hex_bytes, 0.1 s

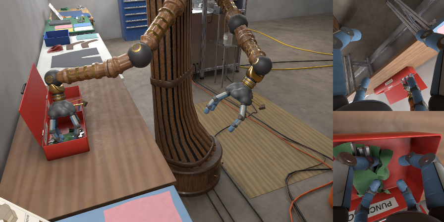R -498 697 964, 12 94 -32, -44 -24 -87, 68, tips 0 -44 179, 44 0 179, 0 44 179, -44 0 179. L 233 608 959, -57 81 -15, 29 2 -96, 160, tips 0 89 179, 90 0 179, 0 -90 179, -90 0 179. Base. Camera 1599, -2 51 86, 100 3 0

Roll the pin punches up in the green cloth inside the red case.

81680E7E381B7E5800A6D8008008008008008008008008008008008008008008008008008002F1800800800800800800800800800800800800800800800
